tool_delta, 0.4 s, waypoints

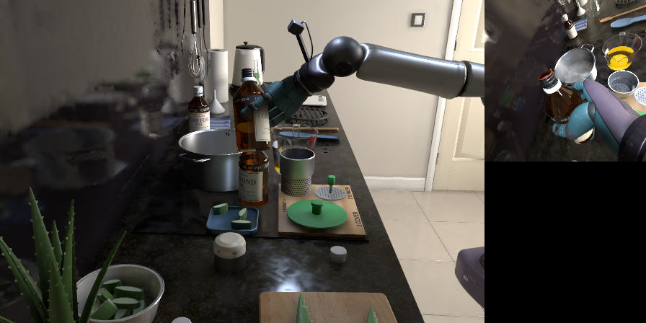R 6 269 966, -84 49 -22, -3 37 93, 58, tips 16 9 124, 21 81 125, 4 83 126, -12 85 122, -28 81 109. Base. Camera 520, 0 37 93, 100 0 0

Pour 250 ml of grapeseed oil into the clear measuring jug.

R500426587492503477485t502542490i499475496m500485497r500495500l500498500
